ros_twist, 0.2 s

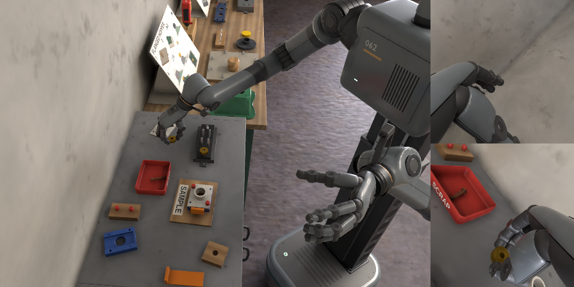R 539 -444 957, 0 0 -100, 98 -19 0, 21, tips 17 26 123, 25 64 125, 6 64 124, -13 42 57. L 553 189 1357, 83 -55 -7, -55 -82 -13, 96, tips 17 13 122, 29 -106 123, 6 -107 125, -18 -107 121. Base. Camera 902 435 1890, -37 -59 -71, -86 52 1

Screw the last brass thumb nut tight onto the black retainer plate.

right_twist: {linear: {x: -0.011, y: 0.000, z: 0.098}, angular: {x: 0.00, y: 0.00, z: 0.00}}
right_gripper: {position: 0.007}
right_thumb: {thumb_x: 0.000, thumb_y: 0.000, thumb_z: 0.000}
right_index: {index_x: 0.000, index_y: 0.000, index_z: 0.000}
right_middle: {middle_x: 0.000, middle_y: 0.000, middle_z: 0.000}
right_ring: {ring_x: -0.001, ring_y: 0.008, ring_z: -0.006}
left_twist: {linear: {x: 0.000, y: 0.000, z: 0.000}, angular: {x: 0.00, y: 0.00, z: 0.00}}
left_gripper: {position: 0.096}
left_thumb: {thumb_x: 0.000, thumb_y: 0.000, thumb_z: 0.000}
left_index: {index_x: 0.000, index_y: 0.000, index_z: 0.000}
left_middle: {middle_x: 0.000, middle_y: 0.000, middle_z: 0.000}
left_ring: {ring_x: 0.000, ring_y: 0.000, ring_z: 0.000}
cmd_vel: {linear: {x: 0.000, y: 0.000}, angular: {z: 0.00}}
